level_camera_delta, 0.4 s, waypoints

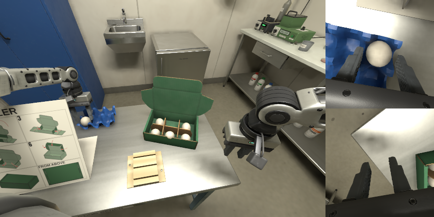R 221 385 192, 1 100 4, -98 0 20, 30. L -374 471 410, 4 97 -26, -99 0 -16, 53. Base. Head 16 45. Camera 527, 0 71 71, 100 0 0

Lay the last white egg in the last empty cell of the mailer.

R500500500 L501505500500500500500 B500500500
